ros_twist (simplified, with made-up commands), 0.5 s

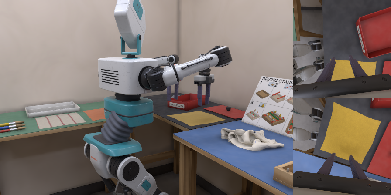R 470 -166 117, 0 0 -100, 100 -1 0, 53. L 465 95 104, -1 1 -100, 100 0 -1, 53. Base. Camera -765 -1189 484, 60 77 -21, 78 -62 -1

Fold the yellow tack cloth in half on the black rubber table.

right_twist: {linear: {x: 0.019, y: -0.031, z: -0.085}, angular: {x: 0.00, y: 0.00, z: -0.43}}
right_gripper: {position: 0.049}
left_twist: {linear: {x: 0.098, y: -0.141, z: -0.057}, angular: {x: 0.01, y: 0.00, z: -0.43}}
left_gripper: {position: 0.049}
cmd_vel: {linear: {x: 0.000, y: 0.000}, angular: {z: 0.000}}
